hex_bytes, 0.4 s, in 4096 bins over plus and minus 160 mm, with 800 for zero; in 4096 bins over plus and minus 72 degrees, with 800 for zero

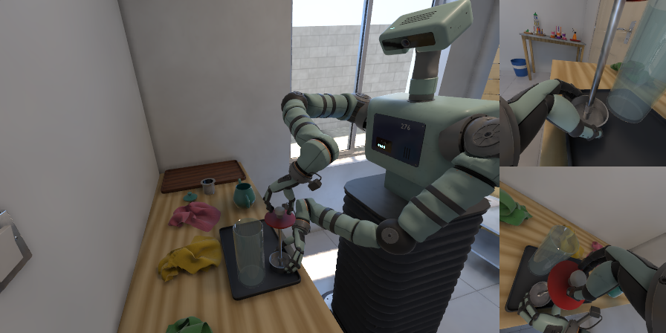R 64 373 544, 0 100 -1, -94 0 34, 38, tips 13 14 105, 18 64 105, 3 64 105. L 67 567 548, -77 58 -28, -34 0 94, 63, tips 13 -3 105, 17 -78 105, 3 -79 105. Base. Camera 592, -2 39 92, 100 6 0

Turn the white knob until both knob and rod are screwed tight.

8037EA8058047F94098718008008008008008008008008008007FB800800800800657800800800800800800800800800800800800
